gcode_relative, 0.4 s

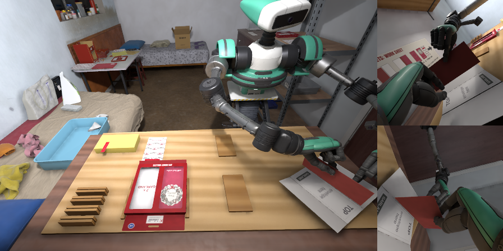R 694 27 134, 45 58 -68, -42 81 42, 0, tips 15 39 124, 17 50 125, 6 44 63, -10 43 56, -22 42 51. L 694 117 88, 29 -56 -78, -36 69 -63, 0, tips 15 -38 125, 16 -56 126, 6 -44 74, -10 -40 66, -22 -39 60. Base. Camera 1013 -352 542, -79 -5 -60, -3 100 -5

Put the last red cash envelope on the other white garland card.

T1 G91 G1 X-5.6 Y14.0 Z-24.1 A6.5 B3.4 C-0.3 S0.3
T2 G91 G1 X0.0 Y0.0 Z0.0 A0.0 B0.0 C0.0 S0.4
M100 (base) 0.0 0.3 0.0
